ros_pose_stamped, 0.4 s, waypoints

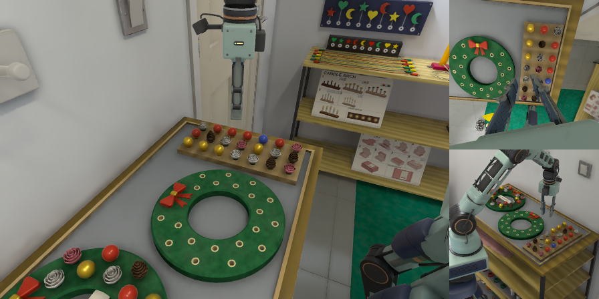R 516 154 187, -1 0 -100, 62 -79 0, 36. Base. Camera 174 592 471, 53 -61 -59, -75 -66 1
pose: {position: {x: 0.5164, y: 0.1544, z: 0.1873}, orientation: {x: -0.945, y: -0.328, z: 0.003, w: 0.001}}
gripper: {position: 0.0355}
base: {forward: 0.0000, left: 0.0000, turn_left: 0.000}

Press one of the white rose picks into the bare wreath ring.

pose: {position: {x: 0.5819, y: 0.1129, z: 0.1035}, orientation: {x: -0.854, y: -0.520, z: -0.002, w: -0.004}}
gripper: {position: 0.0360}
base: {forward: -0.0002, left: 0.0000, turn_left: 0.000}
